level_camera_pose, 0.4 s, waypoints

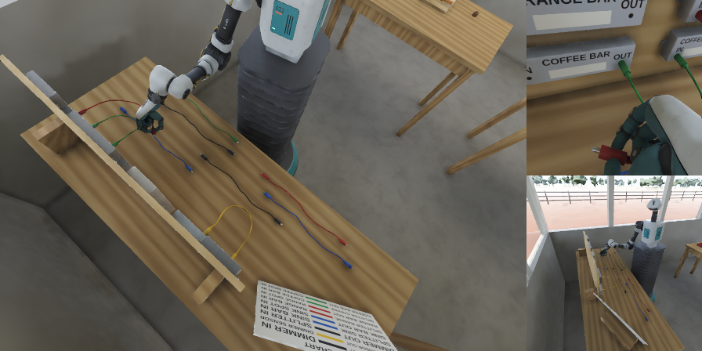R -340 904 540, 20 89 -42, -97 13 -19, 2, tips 17 34 106, 18 58 108, 6 45 63, -10 42 56, -22 42 51. Base. Camera 1009, 10 92 38, 99 -11 0
R415726385520589458403513481002t500500500i500500500m500500500r500500500l500500500 B500500500

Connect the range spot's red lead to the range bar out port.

R401715387515588454407527523000t500505498i501494497m500499500l501499501
